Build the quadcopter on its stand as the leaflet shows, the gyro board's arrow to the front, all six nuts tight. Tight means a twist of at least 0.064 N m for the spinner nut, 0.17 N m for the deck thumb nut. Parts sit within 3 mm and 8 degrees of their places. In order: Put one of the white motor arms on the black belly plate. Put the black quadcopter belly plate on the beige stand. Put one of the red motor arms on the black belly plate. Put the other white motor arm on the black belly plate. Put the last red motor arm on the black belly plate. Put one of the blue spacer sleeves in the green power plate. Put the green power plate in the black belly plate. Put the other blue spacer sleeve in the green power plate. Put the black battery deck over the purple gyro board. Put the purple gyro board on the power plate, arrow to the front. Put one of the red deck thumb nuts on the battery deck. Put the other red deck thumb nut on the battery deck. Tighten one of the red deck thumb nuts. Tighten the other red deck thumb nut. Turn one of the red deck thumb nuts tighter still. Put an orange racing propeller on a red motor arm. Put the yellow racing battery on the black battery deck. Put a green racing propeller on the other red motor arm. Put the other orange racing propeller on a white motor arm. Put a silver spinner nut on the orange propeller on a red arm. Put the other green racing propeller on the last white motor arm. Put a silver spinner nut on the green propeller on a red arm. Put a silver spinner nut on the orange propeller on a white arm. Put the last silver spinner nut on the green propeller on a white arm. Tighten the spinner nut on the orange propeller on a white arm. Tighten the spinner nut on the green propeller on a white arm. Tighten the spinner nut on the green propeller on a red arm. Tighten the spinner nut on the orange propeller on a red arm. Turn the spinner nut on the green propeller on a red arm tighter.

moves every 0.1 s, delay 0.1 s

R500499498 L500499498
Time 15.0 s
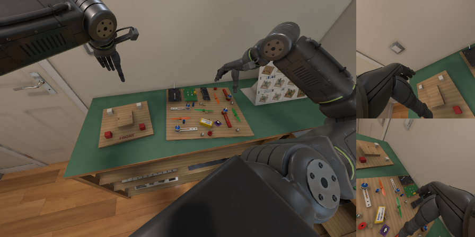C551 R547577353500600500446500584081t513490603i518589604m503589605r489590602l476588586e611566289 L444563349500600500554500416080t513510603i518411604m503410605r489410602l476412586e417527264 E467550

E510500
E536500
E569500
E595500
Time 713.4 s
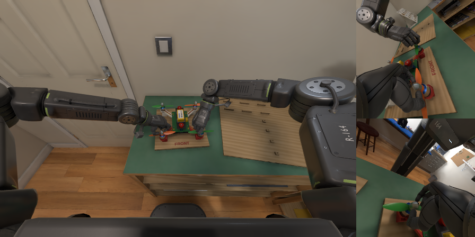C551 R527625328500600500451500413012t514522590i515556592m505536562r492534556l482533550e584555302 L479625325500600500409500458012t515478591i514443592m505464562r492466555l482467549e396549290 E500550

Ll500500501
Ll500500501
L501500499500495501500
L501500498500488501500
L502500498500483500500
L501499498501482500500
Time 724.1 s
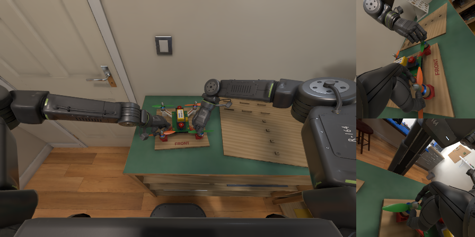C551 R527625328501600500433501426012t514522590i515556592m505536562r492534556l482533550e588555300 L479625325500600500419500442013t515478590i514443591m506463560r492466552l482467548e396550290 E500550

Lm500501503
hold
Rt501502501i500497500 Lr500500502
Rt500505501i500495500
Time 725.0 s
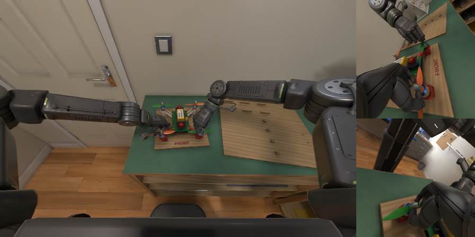C551 R527624328500600500426500432006t514525591i515551592m505536562r492534555l482533550e591553298 L479625325500600500419500442012t515478590i514443591m506464562r492467556l482468550e396550290 E500550

Rt502512494i503488492m500500497
R501500499500502500500t501510496i502489493l501500498
R501500499500510500500t501511495i501487493m500500497r500500498l501501498
R501500499500519500500r500500498
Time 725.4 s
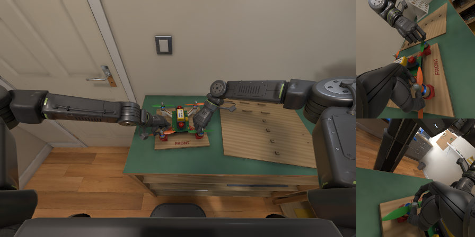C551 R527624328501600500425500434004t515526590i517550591m505536559r492534553l482533548e592553298 L479625325500600500419500442012t515478590i514444591m506464562r492467556l482468550e396550290 E500550

R501500500501525500500m500500497r500500498l500500498
R501500500500527500500t501512495r500500498l500500498
R501500500500520501500
Rm500500498r500500498l500500498
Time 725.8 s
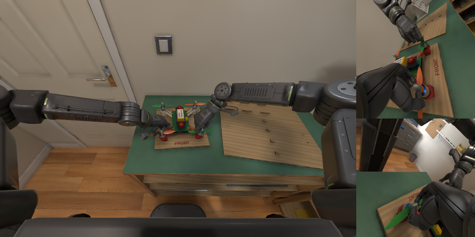C551 R527624328501600500410501457004t515526590i515550592m505536556r492534550l482534545e597552294 L479625326500600500419500442012t515478590i514444591m506464562r492467556l482468550e396550290 E500550

hold
hold
Rm500501498r499501499l500501499
Rt501509496i502490495m500501499r500501499
R500501500500499500500t500503499i500496499m500500501r501500500l501500500
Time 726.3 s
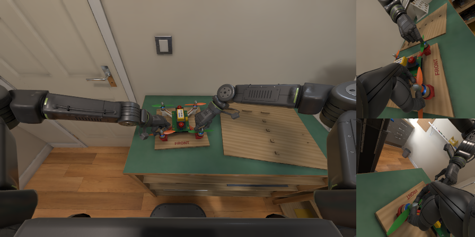C551 R527624328500600500407500462005t515527590i516551592m505537553r492534548l482535543e598553294 L479625326500600500419500442012t515478590i514444591m506464562r492467556l482468550e396550290 E500550

Rt500499500i500501500m500499501r500499501l500499501
R500501499500498500500t499498500r500499501
Rt500497500i500502500
Rt500497500i500502500
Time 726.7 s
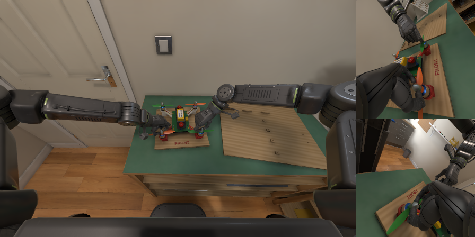C551 R527624328500600500408500460007t515525590i515552592m505536554r492533549l482533544e597553294 L479625326500600500419500442012t515478590i514444591m506464562r492467556l482468550e396550290 E500550

Rt499496500i499504500
R500499499t499498500
Rt500499500i499503499m500500503r500500502l500500501
Rm500500505r500500503l500500503
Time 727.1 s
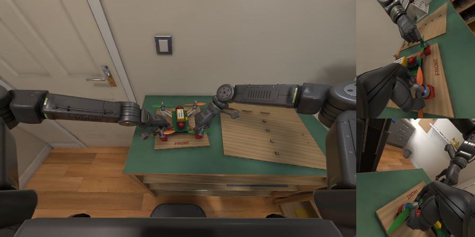C551 R527624328500600500408500460012t514522590i514556592m505536556r492533550l482533545e597553294 L479625325500600500419500442012t515478590i514444591m506464562r492467556l482468550e396550290 E500550

R500499499500501500500m500500505
R500499499500508500500m500500505e501495499
R500499499500515500500r499500504l501499503
R500499498500513500500
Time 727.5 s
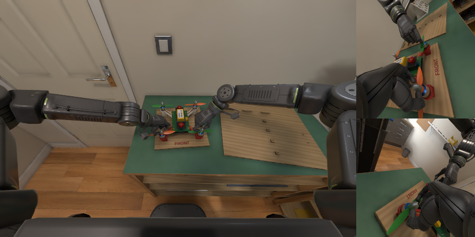C551 R527625328500600500405500468012t514522590i514557591m505536561r492533553l482533547e598552293 L479625325500600500419500442012t515478590i514444591m506464562r492467556l482468550e396550290 E500550

Rr500500502l500500501
Rr500501501l500500501
R500500500500501500500t500502500i500498500
Rt500504500i501495500
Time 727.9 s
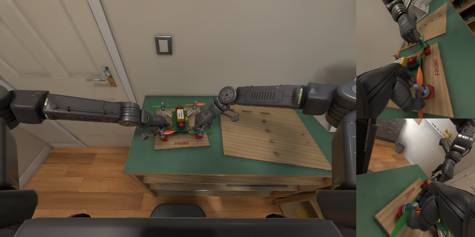C551 R527625328500600500403500474012t515522590i514557591m505536562r492534555l482533550e599551292 L479625325500600500419500442012t515478590i514444591m506464562r492467556l482468550e396550290 E500550

hold
R500499498t500503500i501495500
Rt500502500i500495500
Rt500497500i500497500
